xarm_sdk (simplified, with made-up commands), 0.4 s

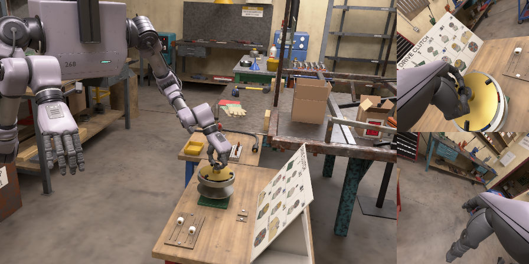R 476 -198 399, 0 0 -100, 100 0 0, 96, tips 15 -12 123, 26 105 124, 5 106 125, -16 106 122, -40 102 103. L 318 405 149, -1 1 -100, -98 -19 1, 6, tips 15 -30 108, 22 -59 108, 5 -44 66, -12 -41 58, -27 -38 54. Base. Camera 1279 -399 778, -75 55 -36, 58 82 4
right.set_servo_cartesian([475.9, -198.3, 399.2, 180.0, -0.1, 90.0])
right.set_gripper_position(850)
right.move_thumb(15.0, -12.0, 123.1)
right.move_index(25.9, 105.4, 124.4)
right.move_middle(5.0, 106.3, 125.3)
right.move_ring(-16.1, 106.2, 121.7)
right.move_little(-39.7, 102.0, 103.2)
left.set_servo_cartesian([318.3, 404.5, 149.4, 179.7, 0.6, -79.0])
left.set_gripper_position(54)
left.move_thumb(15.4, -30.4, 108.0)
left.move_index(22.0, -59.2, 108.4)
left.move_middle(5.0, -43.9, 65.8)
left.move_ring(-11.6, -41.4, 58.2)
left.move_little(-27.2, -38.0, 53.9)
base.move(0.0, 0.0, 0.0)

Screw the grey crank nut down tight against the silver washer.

right.set_servo_cartesian([476.3, -198.1, 399.4, 179.9, 0.0, 90.0])
left.set_servo_cartesian([320.5, 403.2, 149.3, 179.8, 0.0, -125.2])
left.set_gripper_position(0)
left.move_thumb(16.6, -38.9, 105.3)
left.move_index(22.1, -52.9, 105.6)
left.move_middle(5.0, -44.4, 62.8)
left.move_ring(-11.6, -42.7, 55.9)
left.move_little(-27.3, -39.4, 51.5)
